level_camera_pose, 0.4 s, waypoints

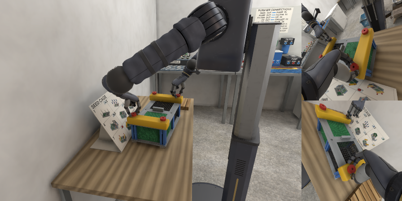R 170 468 1159, 1 100 -2, -96 0 -29, 22, tips 1 31 122, 28 70 125, 6 66 124, -10 43 56, -22 42 51. L -114 466 910, 0 100 1, -92 0 -38, 19, tips 24 -29 124, 21 -67 126, 5 -59 124, -9 -41 57, -21 -41 52. Base. Camera 647, -1 40 92, 100 3 0
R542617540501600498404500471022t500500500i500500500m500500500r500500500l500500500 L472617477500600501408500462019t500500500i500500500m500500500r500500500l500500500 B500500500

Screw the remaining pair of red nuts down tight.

R542617540501600500403501476007t519532487i493480493m499484494 L472617476500600500406500467004t486466485i500520493m500508495r499498498l500499499 B500500501
